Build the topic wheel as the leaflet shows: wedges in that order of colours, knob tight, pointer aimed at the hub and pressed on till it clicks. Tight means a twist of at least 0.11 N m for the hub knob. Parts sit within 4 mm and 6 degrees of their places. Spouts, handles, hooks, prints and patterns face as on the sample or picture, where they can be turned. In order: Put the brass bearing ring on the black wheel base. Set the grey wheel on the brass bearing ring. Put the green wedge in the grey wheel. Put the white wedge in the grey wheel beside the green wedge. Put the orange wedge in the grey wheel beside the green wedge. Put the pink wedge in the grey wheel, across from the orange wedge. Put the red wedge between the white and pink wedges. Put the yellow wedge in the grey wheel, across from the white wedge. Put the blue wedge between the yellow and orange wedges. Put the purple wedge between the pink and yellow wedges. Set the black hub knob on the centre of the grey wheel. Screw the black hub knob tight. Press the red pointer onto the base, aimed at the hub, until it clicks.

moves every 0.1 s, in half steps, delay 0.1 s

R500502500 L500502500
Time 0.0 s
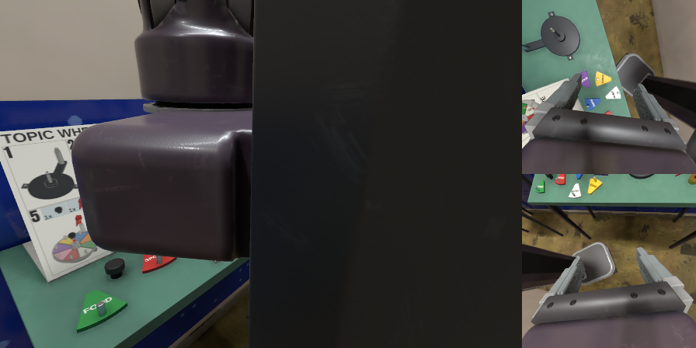C519 R588538377438578513532510594094e610429352 L492522399534594506539492408094e479411357

B501498503
B504491509
L501500498 B508482518
B512474527
B517466535
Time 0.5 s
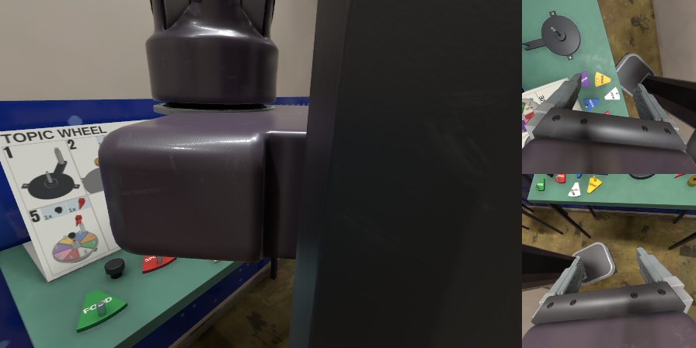C519 R590538382438578510528510596094e615429358 L494522399533594508544492410094e484411357

R503502500 B520459543
B524453550
B526449555
L500502500 B529444560
B529442561
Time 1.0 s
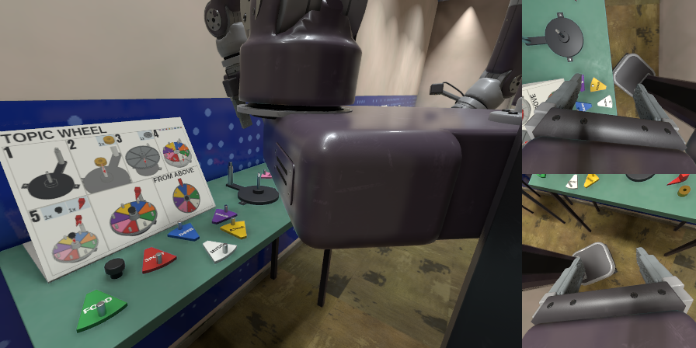C519 R601538404437578498508510599094e629429386 L503522402531594514560492421094e501411359

B531440563
B531440564
B530441563
B529442562
B527447557
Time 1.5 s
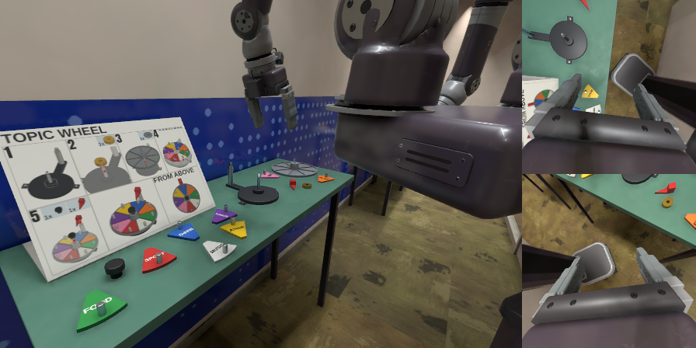C519 R607538434439578482484510598094e639429422 L513522408527594521578492437094e521411365

B525451552
B522456546
B518463538
B514470532
B510479523
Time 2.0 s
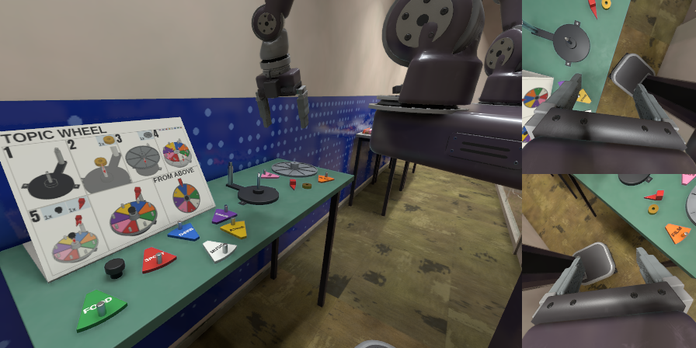C519 R608539455443578472468510594094e641429448 L519522414523594525587492451094e533411373

B506487514
hold
hold
R498502496500500500466 L499502494500500500460
R492508501 L493506490503496500460
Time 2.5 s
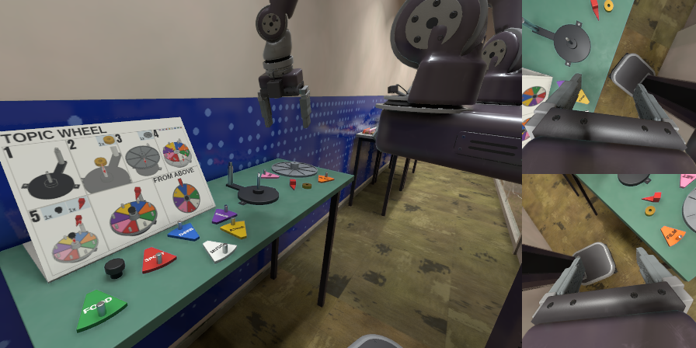C519 R607538457444578471466510593085e640429452 L519522414522594526588492453079e535411374

R480516508502500501500 L483510483503490500461
R459528512 L466518465504484498500
R442540515503498502500 L450528446507476497500
R430548521505498504500 L439532438510470500500
R424554524 L433534432510468500500
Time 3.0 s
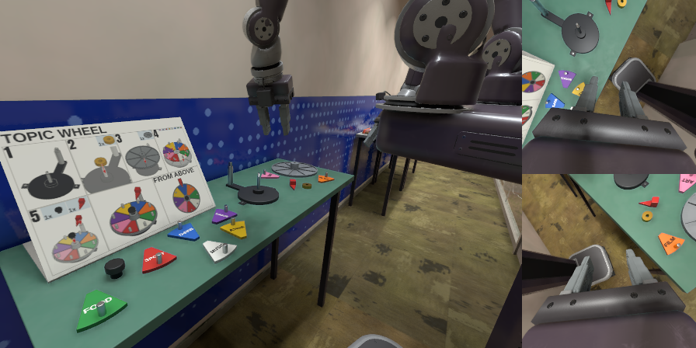C519 R594547461443577472464508593060e632437457 L508528403518592535595493469040e527415368

R420558526505500504500 L431536428510468500500
R420558526505500504500 L431536428509468501500
R420556526505500504500 L430536430510466503500
R420556526506500505500 L428536428510466503500
R420556526506500505500 L430536427509466504500
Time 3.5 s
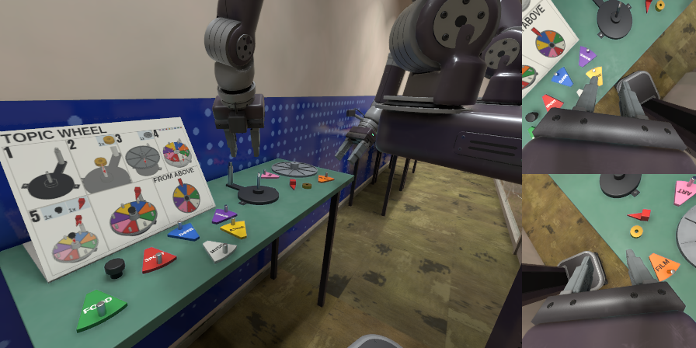C519 R572562468441576473463505593060e616454462 L489537384505587549600495499040e514424353

R421556527505500504500 L430536427509466504500
R424554526505500504500 L428534428509468504500
R426552523505500504500 L428536428509468504500
R438544521505500504500 L428536428508468506500
R450536518505500504500 L430534427508466506500
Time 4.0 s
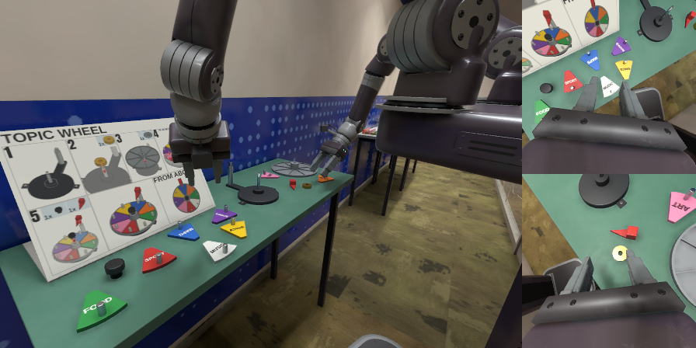C519 R552576474440576474462501592060e603471463 L469546364486582555596497529040e505436337

R466524513 L430532427509466509500
R480514508 L428534426509466509500
R492506504502500501500 L428534426507466507500
L428534426506466509500
L431532425507468510500
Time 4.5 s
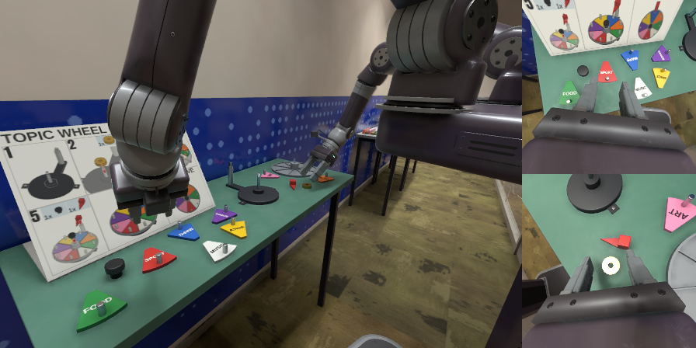C519 R546580476439576475461499592060e601476463 L450555344464576554583499556040e500450324

L432532426507468510500
L441528438504472508500
L454522452503478507500
L467514467501484506500
L481508479501490506500
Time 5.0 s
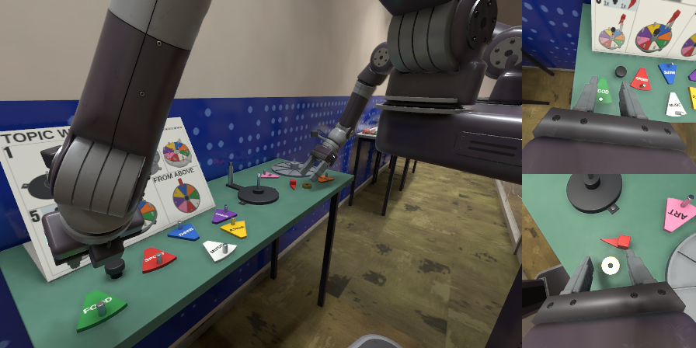C519 R546579476439576475462499592060e601476463 L435562329448571548568500573040e498463317

L491502491500494503500
L498502499
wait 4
R503502500 L503500500
hold
R502502501
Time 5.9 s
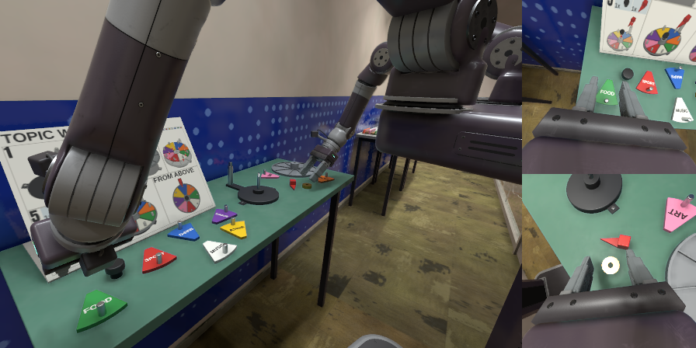C519 R546580476439576475461499592060e601476463 L434562328446570547566501575040e498463316

R502502501
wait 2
R500516497 L503500500
R498532496
R500536497
R501532498500500500460
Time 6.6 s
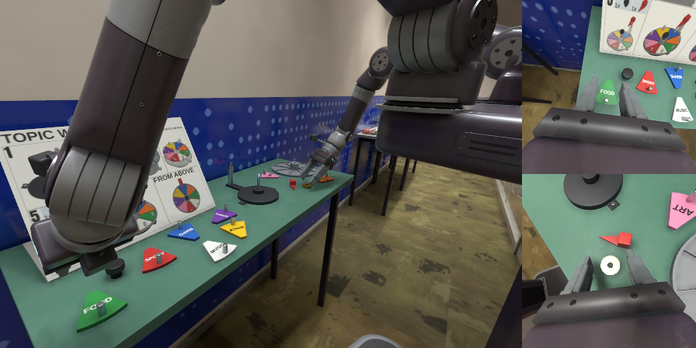C519 R546584476439576475461499592060e600479463 L434562328446570547566501575040e498463316

R501520498500500500460
R500510500500500500460
R502504501500500500490
R503504500500500500490
R501504498500500500490
hold
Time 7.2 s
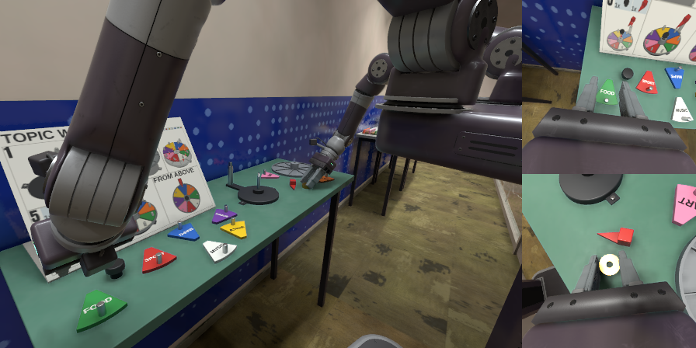C519 R546587476439576475461499592036e600484463 L434562328446570547566501575040e498463316

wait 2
R501492498
R498478496500502500500
R483458490500504500500
R466444483500506500500
R446442473500508500500
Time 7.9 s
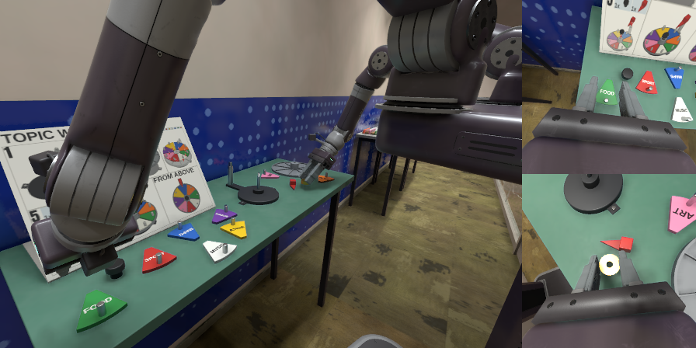C519 R542579474439576477464499593036e598475460 L434562328446570547566501575040e498463316

R433448463500510500500
R425456460500512500500
R421464460499512502500
R419468459500512503500
R419470459502514501500
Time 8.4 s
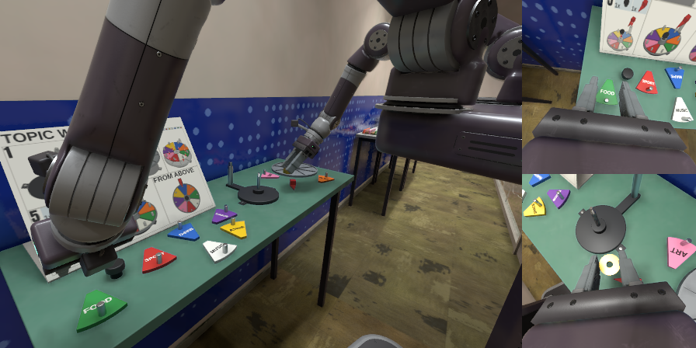C519 R523568464437576483473500596036e589467451 L434562328446570547566501575040e498463316

R419474459500514500500
R423480459500512500500
R433488466499510502500
R449496475500510503500
R469504485
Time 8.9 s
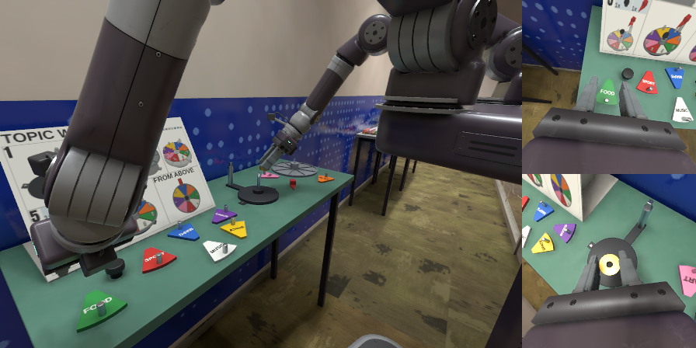C519 R502562453435576490485500599036e579465438 L434562327446570547566501575040e498463316

R489510492500502500500
R498508499
R502504501
hold
hold
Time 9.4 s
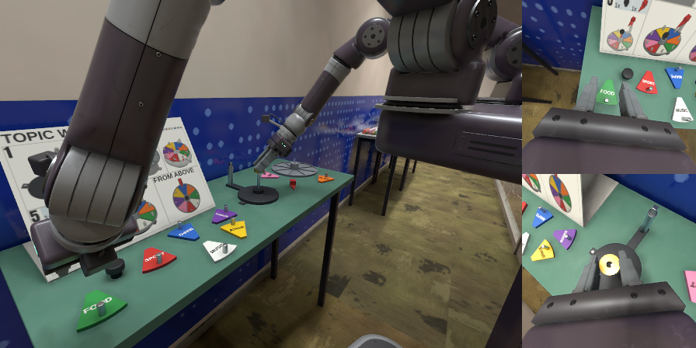C519 R499564451435576492487500599036e576468436 L434562327446570547566501575040e498463316

hold
R502502504
R503504507500500503500
R501506506
R500510503
R503518500
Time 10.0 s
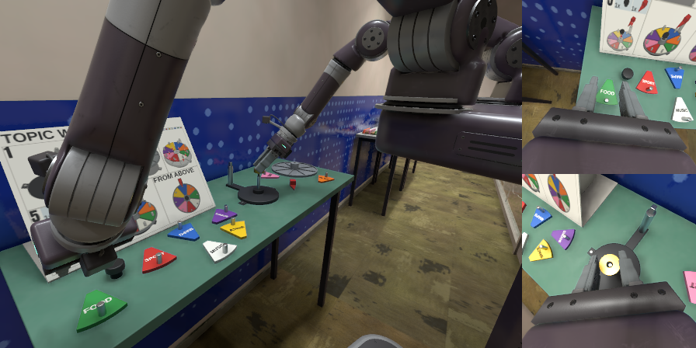C519 R499565452434575492487499599036e576470436 L434562328446570547566501575040e498463316

R503526500
R503534500
R502538501
R502542501
R503540500
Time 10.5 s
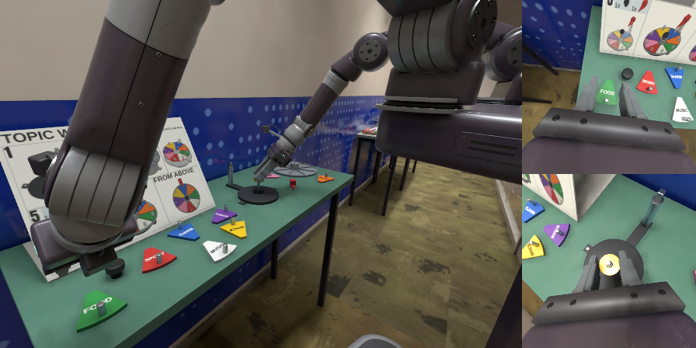C519 R499574452434575492486499599036e576478437 L434562328446570547566501575040e498463316

R504536501
R504528501
R503516500
R503506500500500500524
hold
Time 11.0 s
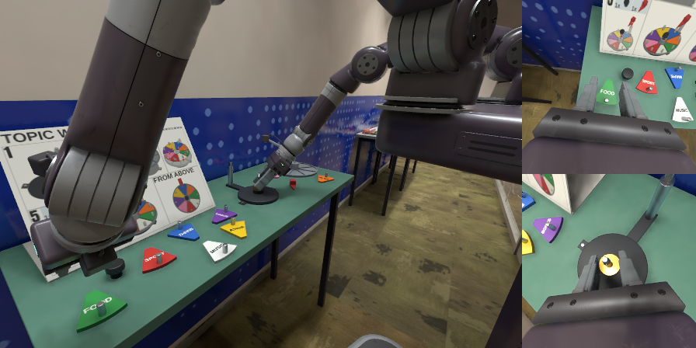C519 R499580452434575491486499599051e576484437 L434562327446570547566501575040e498463316

hold
R502500501
hold
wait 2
R503488500
R503470502500502500500
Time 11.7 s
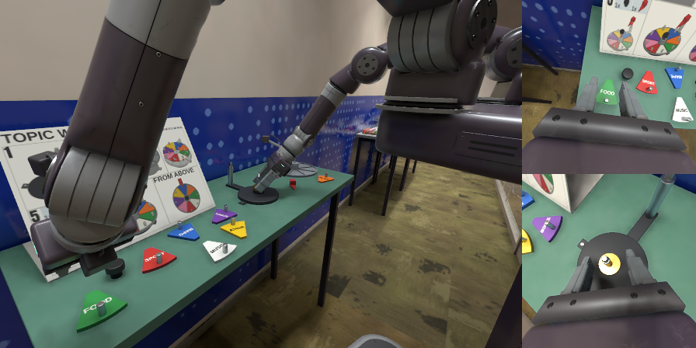C519 R499579452434575492487499599060e576483437 L434562328446570547566501575040e498463316

R506446509500504500500
R510426520500506500503
R523424539499510502500
R535428560499516504500
R544448579499522504500
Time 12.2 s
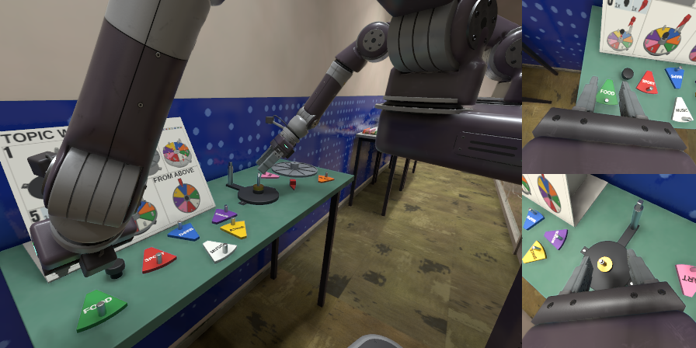C519 R502563459433574496493499600063e578470438 L434562327446570547566501575040e498463316

R550468591500526503500
R554488596500528503500
R556502597501530506500
R556514597501528506500
R556520597502528504500
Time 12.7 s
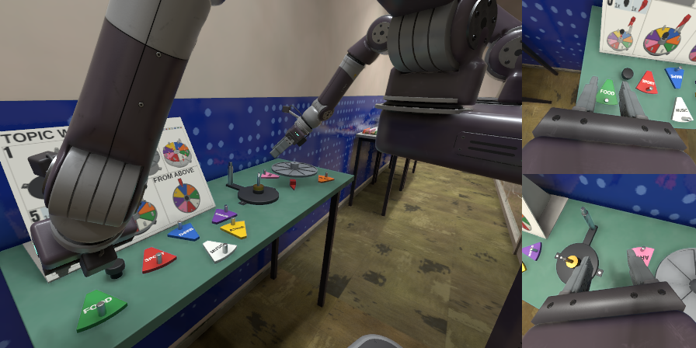C519 R516558483431571513518500598063e588463446 L434562328446570547566501575040e498463316

R554524596502528504500
R554526596502528504500
R552526595502528504500
R555528594504528505500
R555530592504528505500
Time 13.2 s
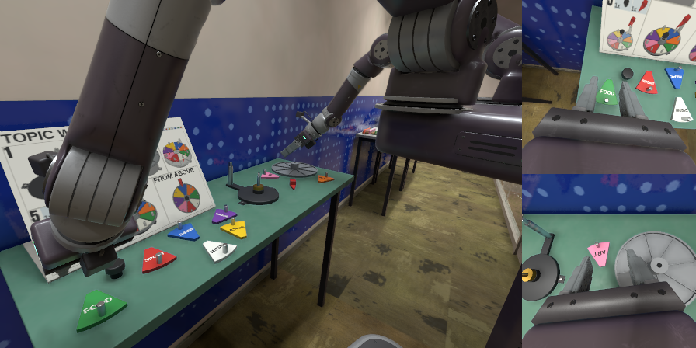C519 R531565512434568533545500589063e598474457 L434562328446570547566501575040e498463316

R553532588503528502500
R544530576503524502500
R535530560503518502500
R523524536503512502500
R510518517502506501500
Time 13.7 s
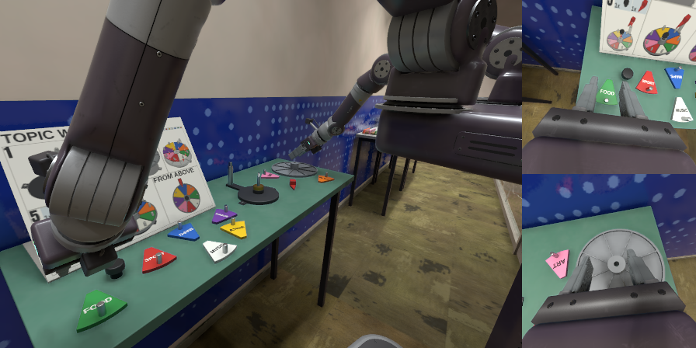C519 R542572529440566545560500580063e603484462 L434562328446570547566501575040e498463316

R505512506
hold
R502502501
hold
hold
hold
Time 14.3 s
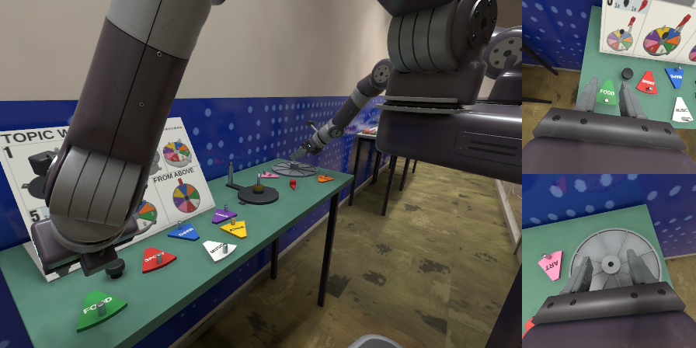C519 R542574531440565547561499579063e603488463 L434562328446570547566501575040e498463316

R499510502
R496522502500502500500
R495532504
R494538505
R496534505
R498522503500500503460
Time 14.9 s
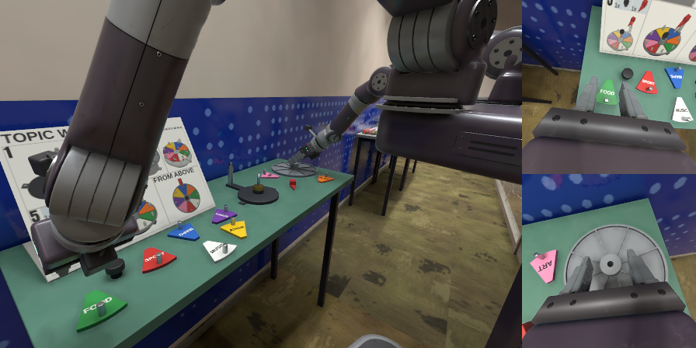C519 R541580532441565547562500579063e602495463 L434562328446570547566501575040e498463316

R499512502500500503460
R502504501500500500460
R503502500500500500462
hold
hold
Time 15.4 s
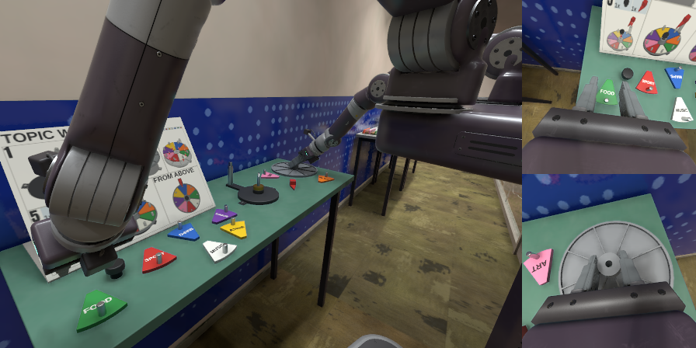C519 R540583532440565547562500579038e603498463 L434562328446570547566501575040e498463316

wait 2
R497490493
R492476484500496500500
R477458464500486500500
R466448438500478500500
R457446419502474501500
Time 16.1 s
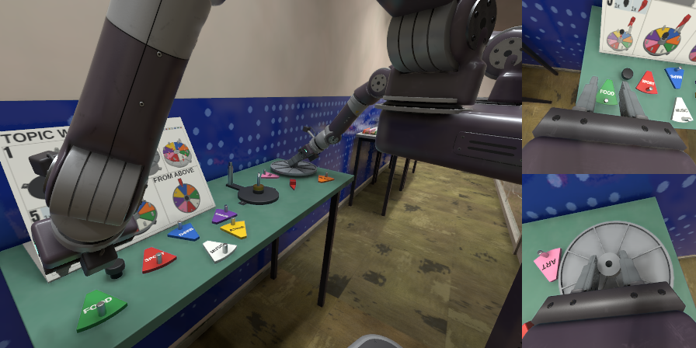C519 R537577526437565543557500582038e601489461 L434562328446570547566501575040e498463316

R451448408502470501500
R450454405500468500500
R449456404499466502500
R446458401499466502500
R447462402500466500500
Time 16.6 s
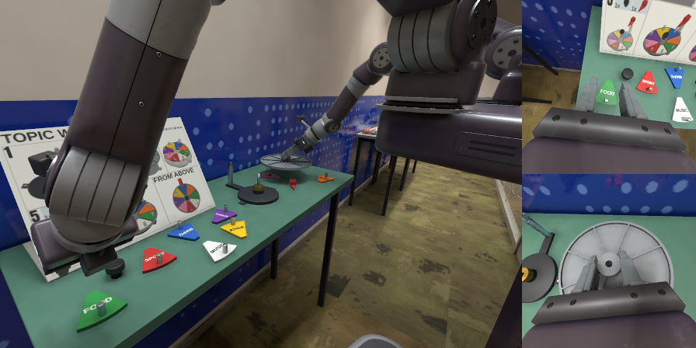C519 R525566504429565526534499594038e596476455 L434562328446570547566501575040e498463316

R448462401500466500500
R450464399500466503500
R450468399500466503500
R451472398499466502500
R449476396499466502500
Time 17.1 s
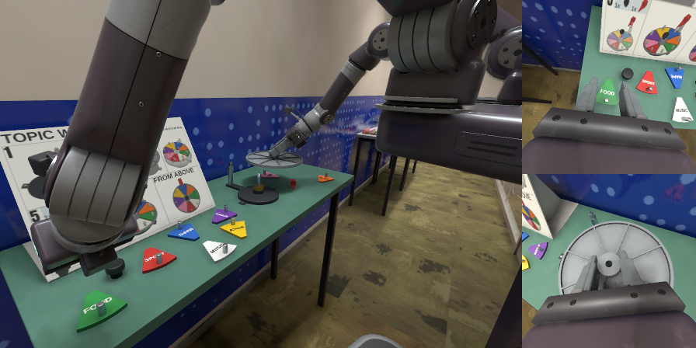C519 R509556474424565501501499600038e588465444 L434562328446570547566501575040e498463316

R453486402499466502500
R459506416499472502500e465508480 Le502500501
R473522438500480500500
R486526465500488500500
R497520488
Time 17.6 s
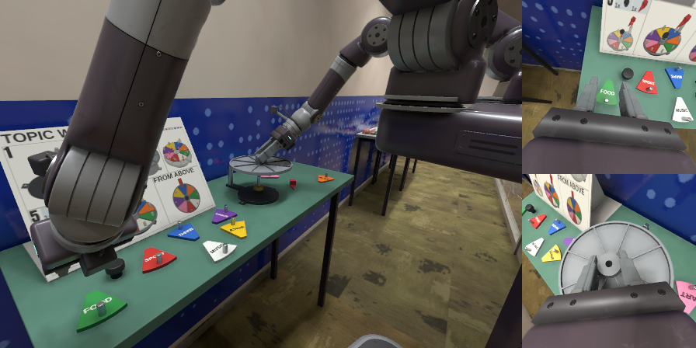C519 R499557452426565483477500597038e580468439 L434562328446570547566501575040e498463316

R503512500
R503504502500500503500
R502502501
hold
hold
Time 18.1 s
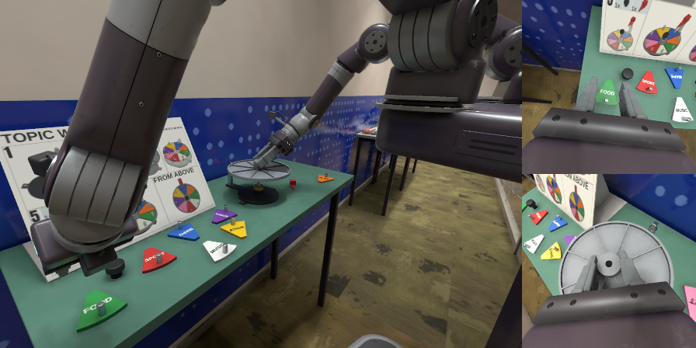C519 R498560452426565482476499597038e580470439 L434562328446570547566501575040e498463316

hold
R503504500
R502512501
R503522502
R503530502
R503538500
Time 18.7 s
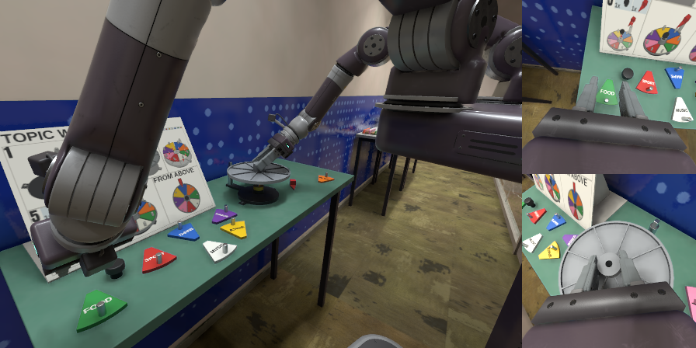C519 R498564452426565482476499597038e580475440 L434562328446570547566501575040e498463316

R503542500
R504540501
R504532501
R503518500
R503506500500500500524
